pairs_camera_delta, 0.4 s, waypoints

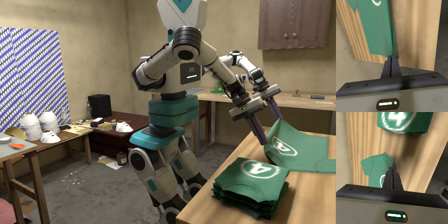R 378 115 910, 45 89 -6, -71 40 59, 4. L 587 30 1215, 45 89 -6, -70 40 59, 3. Base. Camera 1212, -4 -97 -24

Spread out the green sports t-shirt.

R: position x=-22 y=+20 z=+19 rotation rx=-1.1 ry=+0.5 rz=-1.5 grip=+1 | L: position x=-21 y=+19 z=+20 rotation rx=-1.3 ry=+0.4 rz=-1.4 grip=+1 | base forward=+0 left=+0 turn_left=+0.0
